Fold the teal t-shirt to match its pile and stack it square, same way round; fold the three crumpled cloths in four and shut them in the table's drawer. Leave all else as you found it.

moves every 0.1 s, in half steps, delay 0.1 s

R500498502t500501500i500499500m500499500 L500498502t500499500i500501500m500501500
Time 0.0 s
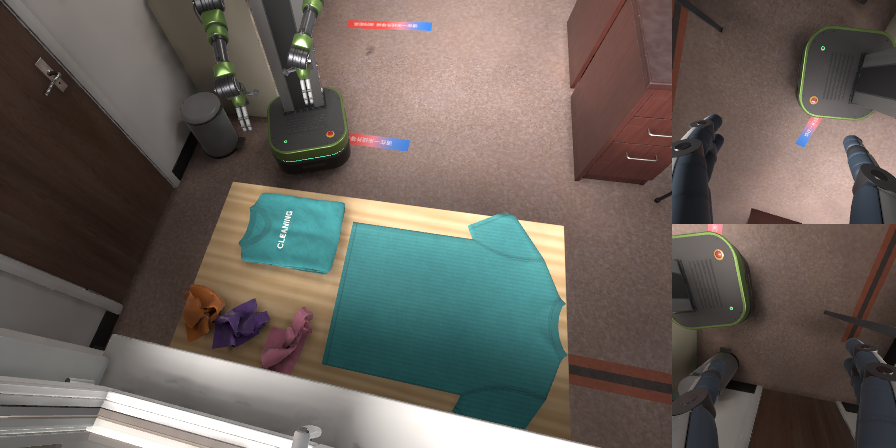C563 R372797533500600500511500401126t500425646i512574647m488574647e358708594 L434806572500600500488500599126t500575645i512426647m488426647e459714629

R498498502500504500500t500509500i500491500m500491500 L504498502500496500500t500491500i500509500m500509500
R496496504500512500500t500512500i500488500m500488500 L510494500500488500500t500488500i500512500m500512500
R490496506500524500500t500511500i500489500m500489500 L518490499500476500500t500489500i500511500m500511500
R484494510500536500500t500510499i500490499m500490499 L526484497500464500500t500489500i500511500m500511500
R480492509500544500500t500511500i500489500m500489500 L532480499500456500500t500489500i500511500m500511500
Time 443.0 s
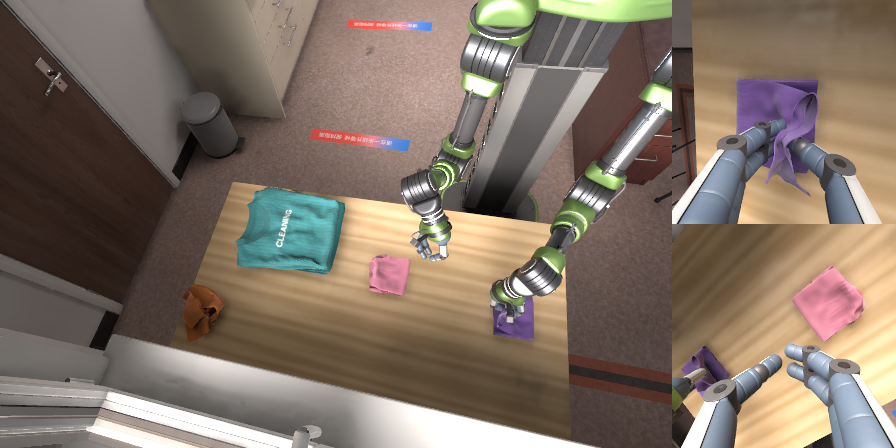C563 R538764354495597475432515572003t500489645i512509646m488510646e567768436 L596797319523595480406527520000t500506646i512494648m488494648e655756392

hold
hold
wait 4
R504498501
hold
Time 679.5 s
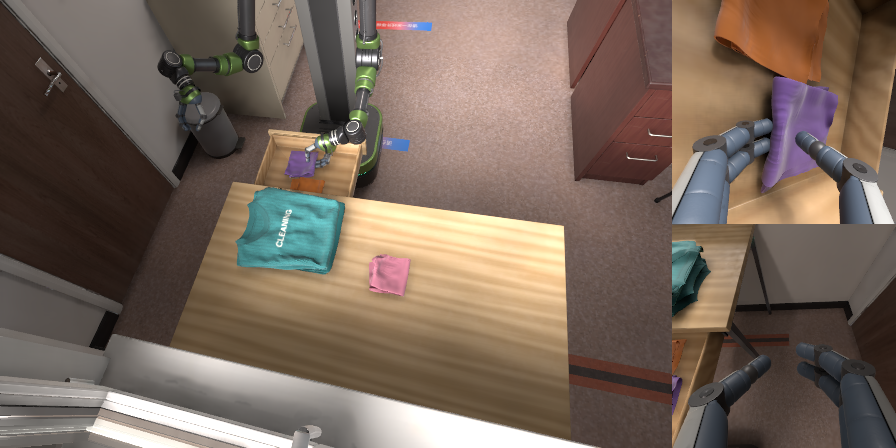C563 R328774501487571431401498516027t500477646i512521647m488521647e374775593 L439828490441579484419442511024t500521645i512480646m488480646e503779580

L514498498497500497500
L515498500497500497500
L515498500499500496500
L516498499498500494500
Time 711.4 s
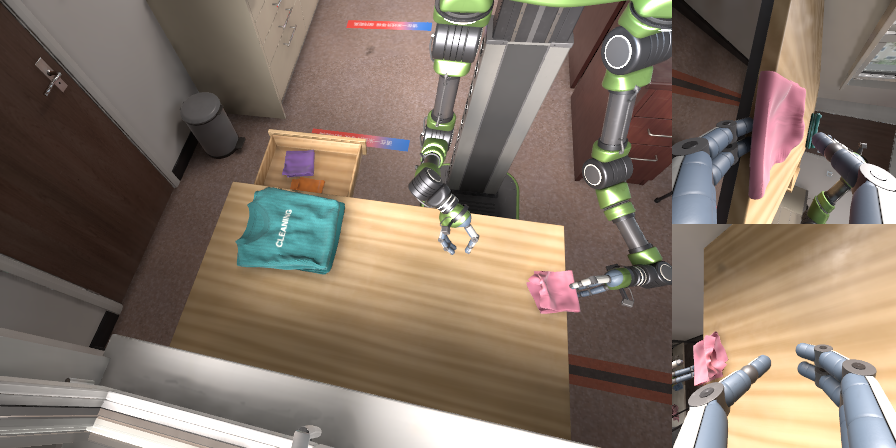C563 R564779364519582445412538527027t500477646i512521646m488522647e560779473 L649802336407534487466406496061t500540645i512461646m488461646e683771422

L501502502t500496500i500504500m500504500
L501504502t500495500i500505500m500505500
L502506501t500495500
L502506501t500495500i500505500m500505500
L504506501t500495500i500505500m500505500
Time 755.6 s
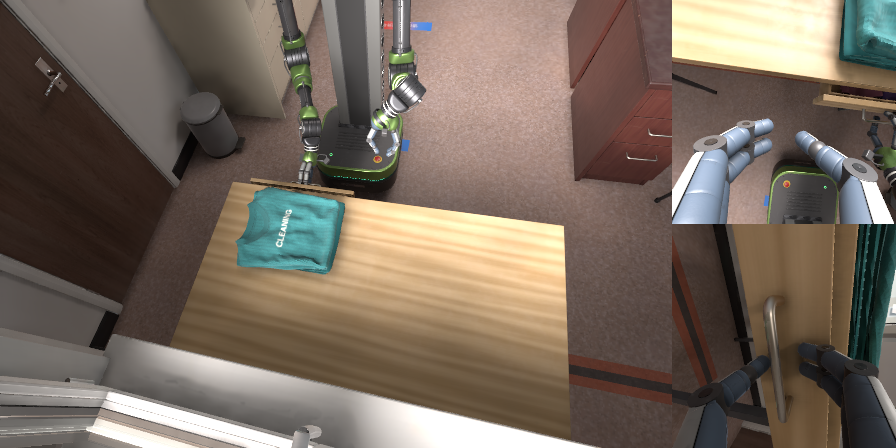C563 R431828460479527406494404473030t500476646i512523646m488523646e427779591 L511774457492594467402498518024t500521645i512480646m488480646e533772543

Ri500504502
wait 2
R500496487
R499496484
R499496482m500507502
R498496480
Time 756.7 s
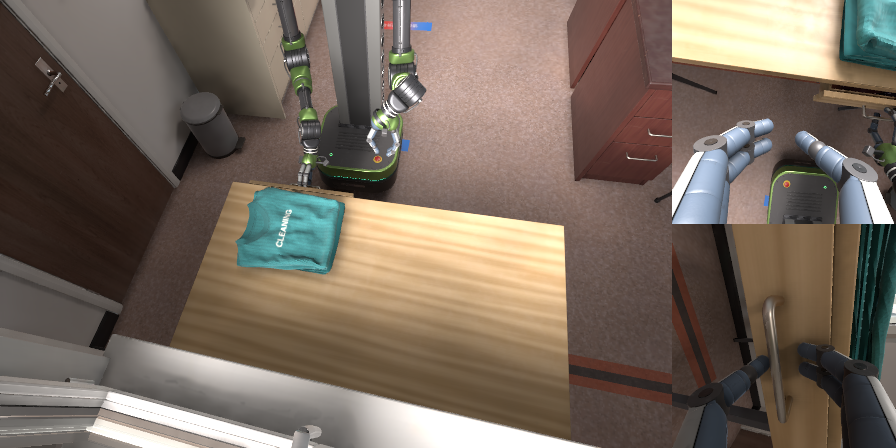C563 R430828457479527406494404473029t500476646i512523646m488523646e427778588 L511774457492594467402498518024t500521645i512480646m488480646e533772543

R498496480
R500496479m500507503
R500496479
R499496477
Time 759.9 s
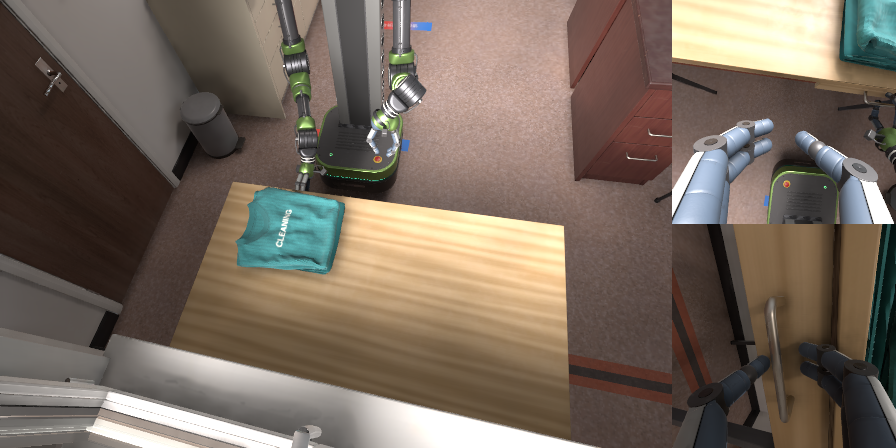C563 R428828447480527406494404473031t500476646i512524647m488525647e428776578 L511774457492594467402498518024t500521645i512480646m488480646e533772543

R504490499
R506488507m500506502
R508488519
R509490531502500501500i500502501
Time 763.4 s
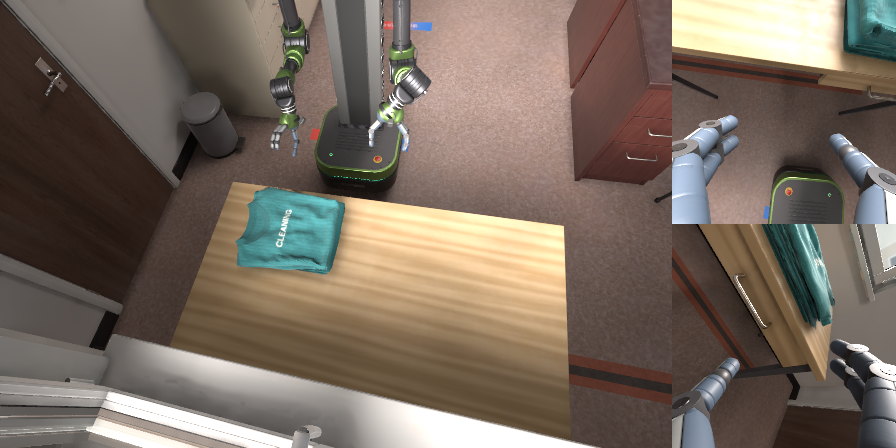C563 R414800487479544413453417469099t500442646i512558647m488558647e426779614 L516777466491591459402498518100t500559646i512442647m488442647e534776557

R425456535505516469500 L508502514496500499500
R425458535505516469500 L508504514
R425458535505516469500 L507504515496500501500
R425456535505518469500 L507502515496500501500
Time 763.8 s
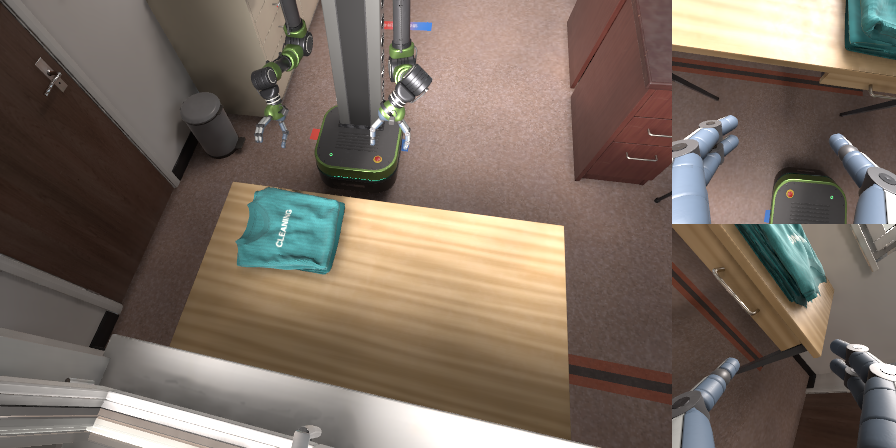C563 R401793493480551416436429472099t500442646i512558647m488558647e428779612 L517778468491590457402499518100t500559646i512442647m488442647e535777560

R425458535505518469500 L507502515496500501500
R432462531504516472500 L506504513
R445470525504512478500 L505504511498500501500
R463480517502508485500
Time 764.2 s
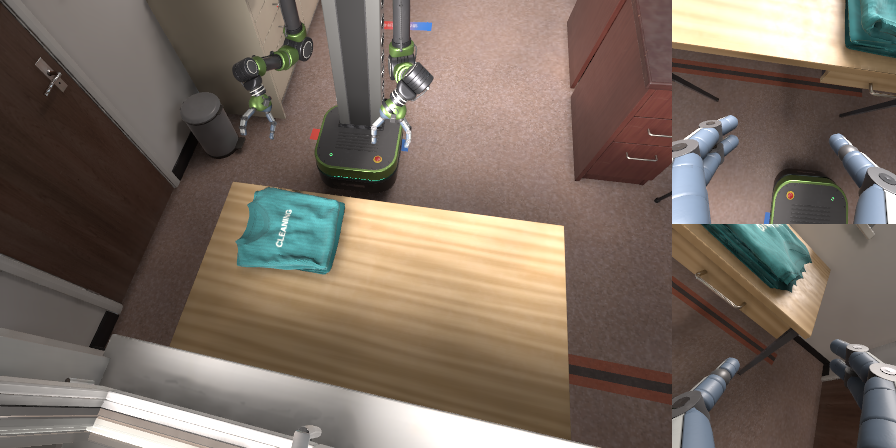C563 R389786498482556419422442477099t500442646i512558647m488558647e427779606 L518778470490589455402498518100t500559646i512442647m488442647e535778563

hold
hold
hold
hold
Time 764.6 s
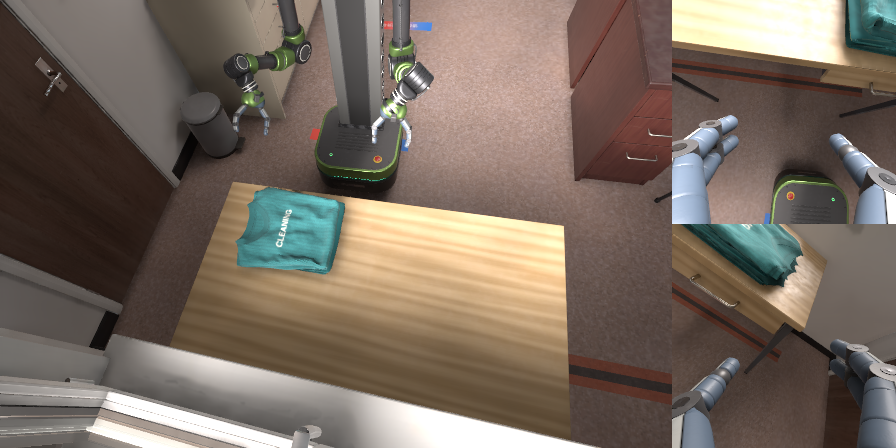C563 R384784500483558421417448479099t500442646i512558647m488558647e426779604 L518779471490589455402498518100t500559646i512442647m488442647e535778564

L501498502
hold
hold
R501498502
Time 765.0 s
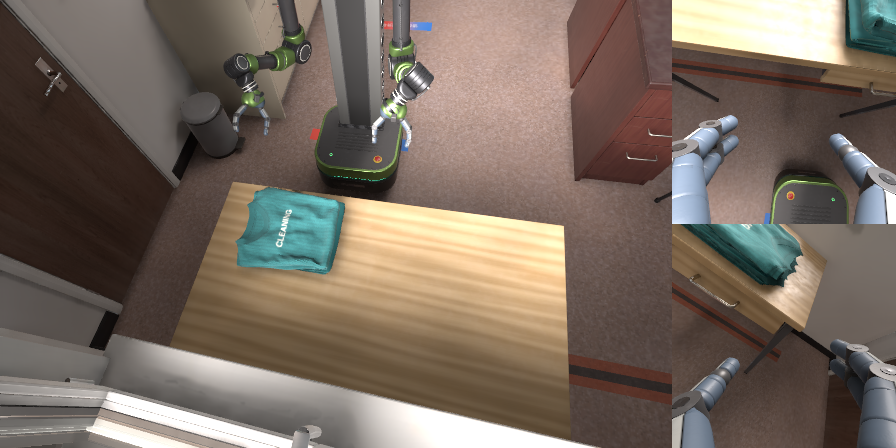C563 R384784500483558421417448479099t500442646i512558647m488558647e426779604 L518779471490589455402498518100t500559646i512442647m488442647e535778564

hold
hold
hold
hold
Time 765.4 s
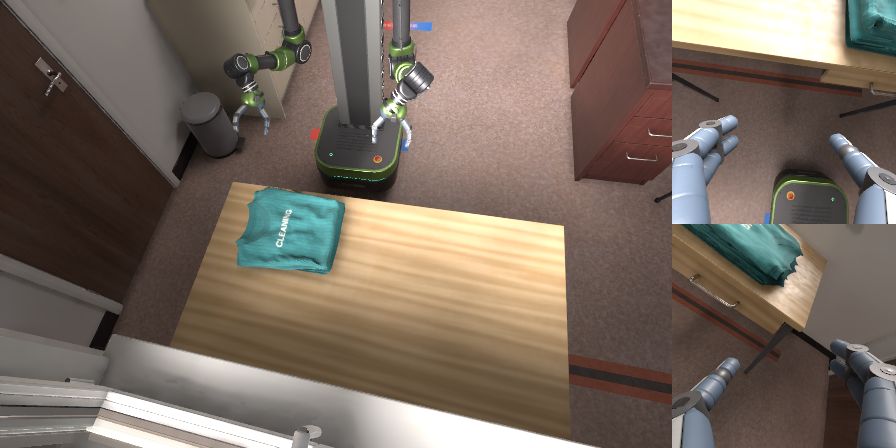C563 R384784500483558421417448479099t500442646i512558647m488558647e426779604 L518779471490589455402498518100t500559646i512442647m488442647e535778564

done
